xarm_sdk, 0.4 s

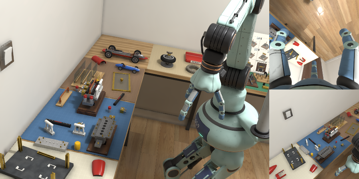R 304 303 353, 0 0 -100, 0 100 0, 142, tips 0 -82 147, 71 41 147, -71 41 147. Base. Camera 734 960 851, -25 -82 -52, -97 21 14
arm.set_servo_cartesian([303.8, 302.7, 352.9, 180.0, 0.3, -180.0])
arm.set_gripper_position(850)
arm.move_thumb(0.0, -81.8, 146.7)
arm.move_index(70.7, 40.8, 146.7)
arm.move_middle(-70.7, 40.7, 146.8)
base.move(0.0, 0.0, 0.0)

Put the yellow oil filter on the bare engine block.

arm.set_servo_cartesian([308.5, 302.7, 351.7, 180.0, 0.0, -180.0])
base.move(85.9, -2.4, 0.1)
